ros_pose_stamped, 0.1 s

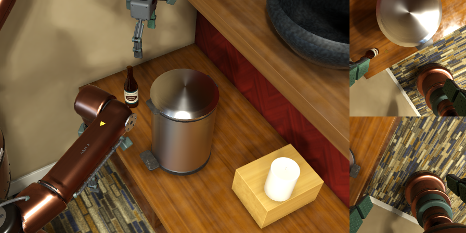R 503 91 501, 0 0 -100, 0 -100 0, 138. L 495 528 591, 0 0 -100, 0 -100 0, 138. Camera 837 -568 1582, -13 63 -76, 97 24 3
right_pose: {position: {x: 0.5033, y: 0.0911, z: 0.5008}, orientation: {x: -1.000, y: -0.001, z: 0.000, w: 0.000}}
right_gripper: {position: 0.1380}
left_pose: {position: {x: 0.4949, y: 0.5277, z: 0.5906}, orientation: {x: 1.000, y: 0.001, z: 0.000, w: 0.000}}
left_gripper: {position: 0.1380}

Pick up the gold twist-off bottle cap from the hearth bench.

right_pose: {position: {x: 0.5039, y: 0.0905, z: 0.4742}, orientation: {x: -1.000, y: -0.001, z: 0.001, w: 0.000}}
left_pose: {position: {x: 0.4943, y: 0.5274, z: 0.5635}, orientation: {x: 1.000, y: 0.001, z: 0.000, w: 0.000}}
